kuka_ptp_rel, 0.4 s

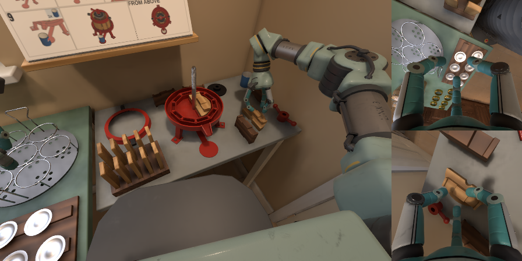R joints 92 39 -101 60 -129 133 141, 526 -371 67, -38 -8 -92, 90 18 -39, 41, tips 0 -29 146, 25 14 147, -25 14 147. L joints 141 68 -108 130 -101 125 -97, 304 316 268, 0 0 -100, -43 -90 0, 48, tips 0 32 147, 27 -16 146, -27 -16 147. Torso joints 252. Base. Head -11 51. Camera 100 -14 522, 61 -12 -78, -19 -98 0

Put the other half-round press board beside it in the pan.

R: PTP_REL {A1 -2.78, A2 0.02, A3 1.41, A4 -0.59, A5 0.33, A6 -2.51, A7 0.89}
R: GRIP(41.6)
L: GRIP(48.2)
